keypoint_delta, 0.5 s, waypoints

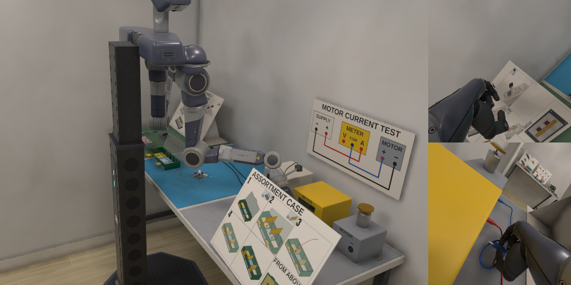R 314 782 1214, 4 100 2, 43 0 -90, 0, tips 18 37 105, 19 56 107, 6 45 63, -10 43 56, -22 41 51. L -84 549 2073, 15 94 31, -89 26 -37, 12, tips 17 -28 106, 17 -66 108, 6 -43 74, -10 -41 66, -22 -39 59. Base. Camera 811, 2 36 93, 100 -4 0

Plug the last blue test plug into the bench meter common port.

R524499514501501501501500500t503518490i505481485m500500500r500500501l500500500 L500500500495501498503498501t500501501i500499500m500500500r500500500l500499499 B500500500
